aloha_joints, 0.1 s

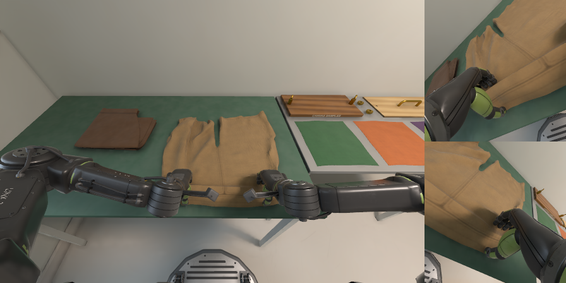R joints 71 57 -105 141 -159 81 -85, 346 -176 776, 0 -1 -100, 100 0 0, 60, tips 15 9 124, 21 84 125, 4 85 125, -13 85 121, -28 87 109. L joints 70 36 -103 135 24 -94 103, 349 86 775, 1 0 -100, -100 0 -1, 64, tips 15 -7 124, 21 -87 125, 4 -86 125, -12 -87 121, -27 -89 109. Torso joints 345. Base. Head 0 48. Camera 100 -1 1311, 67 0 -74, 0 -100 0
[1.220, 0.622, -1.803, 2.364, 0.422, -1.641, 1.806, 0.67, 0.015, -0.007, 0.124, 0.021, -0.087, 0.125, 0.004, -0.086, 0.125, -0.012, -0.087, 0.121, -0.027, -0.089, 0.109, 1.231, 0.995, -1.836, 2.467, -2.782, 1.420, -1.477, 0.63, 0.015, 0.009, 0.124, 0.021, 0.084, 0.125, 0.004, 0.085, 0.125, -0.013, 0.085, 0.121, -0.028, 0.087, 0.109, 0.345, 0.000, 0.000, 0.000, -0.001, 0.839]

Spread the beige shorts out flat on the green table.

[1.220, 0.622, -1.802, 2.362, 0.425, -1.638, 1.805, 0.67, 0.015, -0.006, 0.125, 0.021, -0.086, 0.126, 0.004, -0.086, 0.126, -0.012, -0.086, 0.122, -0.027, -0.089, 0.109, 1.230, 0.997, -1.838, 2.465, -2.777, 1.415, -1.478, 0.62, 0.015, 0.009, 0.124, 0.021, 0.084, 0.126, 0.004, 0.083, 0.126, -0.012, 0.085, 0.121, -0.028, 0.087, 0.109, 0.345, 0.000, 0.000, 0.000, 0.000, 0.839]
